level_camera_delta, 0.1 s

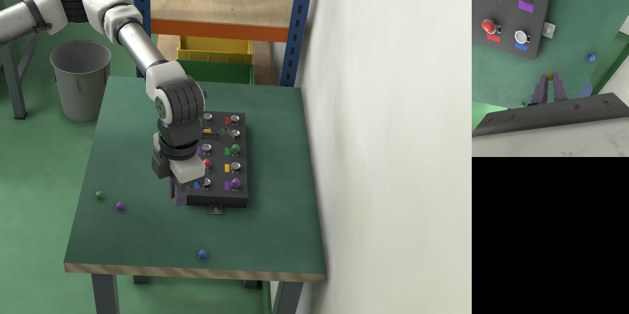R -39 833 759, 0 100 0, 51 0 -86, 13. Camera 1701, 6 69 72, 100 -8 0

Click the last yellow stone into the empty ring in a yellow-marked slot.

R536499540500500500487
